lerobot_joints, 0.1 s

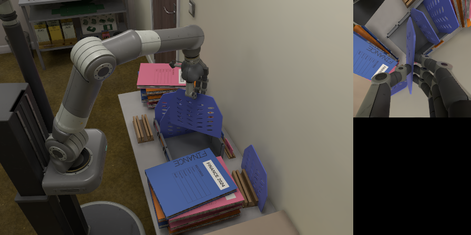R joints 19 21 58 94 -42 79 -41, 555 252 405, 13 8 -99, 48 87 13, 0, tips 0 -13 175, 30 9 178, 0 9 178, -30 9 178. Torso joints 732. Base. Camera 413 -758 1181, 5 74 -67, 100 -5 1
{"j1.pos": 19.5, "j2.pos": 21.1, "j3.pos": 58.4, "j4.pos": 94.0, "j5.pos": -42.5, "j6.pos": 79.0, "j7.pos": -40.7, "grip.pos": 0, "thumb_x.pos": 0.0, "thumb_y.pos": -12.8, "thumb_z.pos": 174.9, "index_x.pos": 30.3, "index_y.pos": 8.9, "index_z.pos": 177.6, "middle_x.pos": 0.0, "middle_y.pos": 8.9, "middle_z.pos": 177.7, "ring_x.pos": -30.3, "ring_y.pos": 8.8, "ring_z.pos": 178.1, "t1.pos": 731.6, "forward.pos": 0.0, "left.pos": 0.0, "turn_left.pos": 0.0}

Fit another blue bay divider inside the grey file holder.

{"j1.pos": 19.7, "j2.pos": 23.3, "j3.pos": 59.9, "j4.pos": 93.6, "j5.pos": -42.7, "j6.pos": 78.8, "j7.pos": -48.5, "grip.pos": 0, "thumb_x.pos": 0.0, "thumb_y.pos": 5.2, "thumb_z.pos": 165.8, "index_x.pos": 30.3, "index_y.pos": -1.6, "index_z.pos": 172.9, "middle_x.pos": 0.0, "middle_y.pos": 0.0, "middle_z.pos": 174.3, "ring_x.pos": -30.3, "ring_y.pos": -2.2, "ring_z.pos": 172.9, "t1.pos": 731.7, "forward.pos": 0.0, "left.pos": 0.0, "turn_left.pos": 0.0}
